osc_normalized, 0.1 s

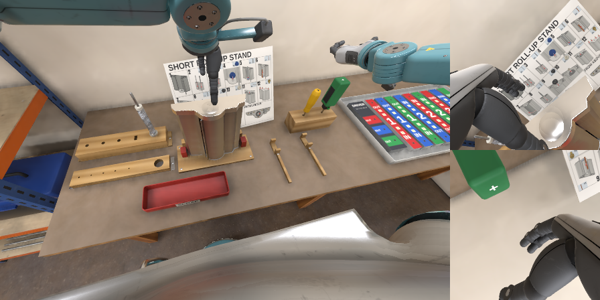R 596 -571 322, 65 -76 5, 69 56 -45, 68, tips 15 5 125, 24 88 125, 6 88 125. L 484 -67 336, 0 0 -100, -100 4 0, 96, tips 15 12 123, 21 -106 124, 4 -106 125. Base. Camera 133 -17 583, 53 -13 -84, -24 -97 0

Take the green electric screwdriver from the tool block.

[-0.037, -0.053, -0.043, 0.234, 0.020, -0.144, -0.42, 0.000, 0.000, 0.000, 0.000, 0.000, 0.000, 0.000, 0.000, 0.000, 0.000, 0.000, 0.000, 0.000, 0.000, 0.000, -1.00, 0.000, 0.000, 0.000, 0.000, 0.000, 0.000, 0.000, 0.000, 0.000, 0.000, 0.000, 0.000]
